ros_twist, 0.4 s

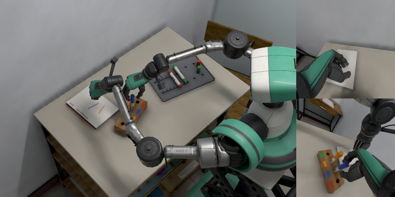R 566 215 140, 4 6 -100, 56 83 8, 27, tips 15 26 124, 23 68 126, 6 68 125, -10 40 65, -22 40 57. L 693 278 127, 8 -40 -91, -82 -54 16, 20, tips 15 -30 124, 21 -64 125, 4 -64 126, -13 -65 122, -27 -67 109. Base. Camera -145 918 1486, 39 -44 -80, -72 -69 3

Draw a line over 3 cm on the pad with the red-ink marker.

right_twist: {linear: {x: -0.001, y: -0.005, z: 0.057}, angular: {x: 0.00, y: 0.00, z: 0.00}}
right_gripper: {position: 0.028}
right_thumb: {thumb_x: 0.000, thumb_y: 0.000, thumb_z: 0.000}
right_index: {index_x: 0.000, index_y: 0.000, index_z: 0.000}
right_middle: {middle_x: 0.000, middle_y: 0.000, middle_z: 0.000}
right_ring: {ring_x: 0.000, ring_y: 0.000, ring_z: 0.000}
right_little: {little_x: 0.000, little_y: 0.000, little_z: 0.005}
left_twist: {linear: {x: 0.000, y: 0.000, z: 0.000}, angular: {x: 0.00, y: 0.00, z: 0.00}}
left_gripper: {position: 0.020}
left_thumb: {thumb_x: 0.000, thumb_y: 0.000, thumb_z: 0.000}
left_index: {index_x: 0.000, index_y: 0.000, index_z: 0.000}
left_middle: {middle_x: 0.000, middle_y: 0.000, middle_z: 0.000}
left_ring: {ring_x: 0.000, ring_y: 0.000, ring_z: 0.000}
left_little: {little_x: 0.000, little_y: 0.000, little_z: 0.000}
cmd_vel: {linear: {x: 0.000, y: 0.000}, angular: {z: 0.000}}
